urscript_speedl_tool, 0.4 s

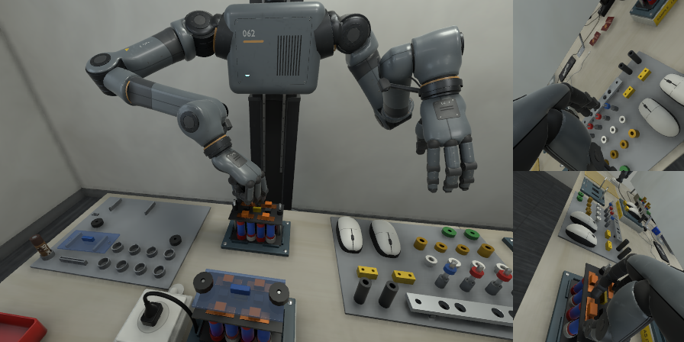R -26 350 440, 0 100 1, 87 0 -50, 17, tips 17 23 123, 26 69 125, 6 44 72, -13 40 64. L 355 244 410, 28 96 10, 21 -16 96, 96, tips 17 13 122, 29 -106 123, 6 -107 125, -18 -107 121. Base. Camera 1190, -1 52 85, 100 2 0

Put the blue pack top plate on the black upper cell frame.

speedl(in_tool([-0.001, -0.003, -0.027, 0.00, 0.00, 0.00]), a=5) # right
rq_move(211) # right
set_thumb([0.000, 0.000, 0.000]) # right
set_index([0.001, -0.003, 0.000]) # right
set_middle([0.000, 0.000, 0.003]) # right
set_ring([0.000, 0.001, 0.003]) # right
speedl(in_tool([0.000, 0.000, 0.000, 0.00, 0.00, 0.00]), a=5) # left
rq_move(0) # left
set_thumb([0.000, 0.000, 0.000]) # left
set_index([0.000, 0.000, 0.000]) # left
set_middle([0.000, 0.000, 0.000]) # left
set_ring([0.000, 0.000, 0.000]) # left
set_base([0.000, 0.000, 0.000])
